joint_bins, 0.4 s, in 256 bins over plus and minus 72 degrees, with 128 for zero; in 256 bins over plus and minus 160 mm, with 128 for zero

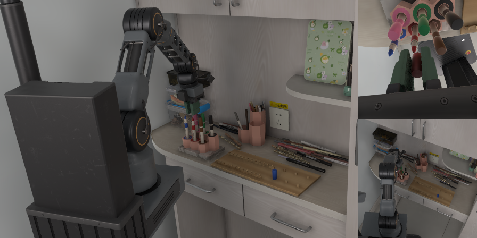R joints -1 33 98 -3 45 25, 550 -1 179, 6 -3 -100, -38 -92 0, 15. Torso joints 503. Base. Camera -865 -592 776, 84 39 -38, 37 -92 -11

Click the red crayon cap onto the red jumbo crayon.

127 129 128 128 127 129 0 128 128 128 128
